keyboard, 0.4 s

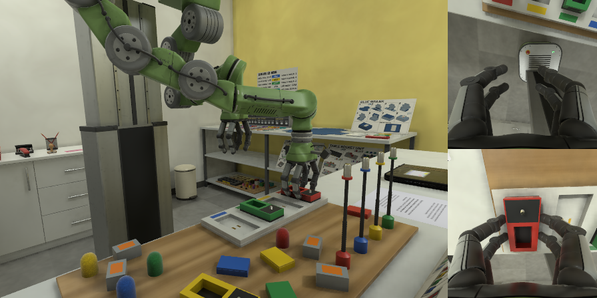R 224 260 753, 0 100 0, -77 0 -64, 52, tips 18 -33 146, 18 35 146, -18 35 147, -18 -33 147. L 33 141 856, 0 100 0, -64 0 -77, 49, tips 18 33 147, 18 -32 147, -18 -32 147, -18 32 147. Base. Camera 1057, -1 17 99, 100 3 0

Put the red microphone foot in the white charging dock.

R> r18 s2 z19 thumb 0 -12 0 index 0 14 0 middle 0 14 0 ring 0 -12 0
